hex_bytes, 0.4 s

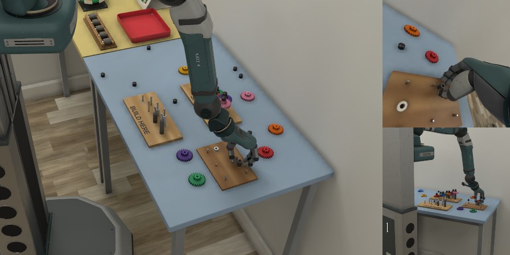R 206 1065 1039, 0 100 0, 99 0 -13, 20, tips 15 29 125, 24 64 126, 6 64 126. Base. Camera 1096, 4 67 74, 100 -6 0

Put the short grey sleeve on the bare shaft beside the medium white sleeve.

8017FD81E800800800CEE8018268008007D98008077DA800800800800
